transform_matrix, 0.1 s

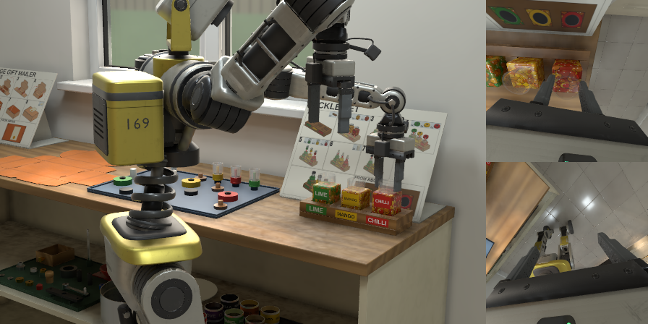R 280 -197 1179, 0 0 -100, 0 -100 0, 110. L 593 60 961, 0 0 -100, 38 -92 0, 45. Base. Camera -405 -1454 1427, 37 90 -23, 93 -37 1
right matrix: 1.000 -0.002 0.001 0.280 -0.002 -1.000 0.002 -0.197 0.001 -0.002 -1.000 1.179; gripper: 0.110
left matrix: 0.923 0.384 -0.002 0.593 0.384 -0.923 0.000 0.060 -0.002 0.000 -1.000 0.961; gripper: 0.045
base: 0.000 0.000 0.000

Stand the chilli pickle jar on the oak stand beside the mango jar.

right matrix: 1.000 -0.002 0.001 0.279 -0.002 -1.000 0.002 -0.197 0.001 -0.002 -1.000 1.180
left matrix: 0.923 0.385 -0.001 0.593 0.385 -0.923 0.000 0.060 -0.001 0.000 -1.000 0.954; gripper: 0.039
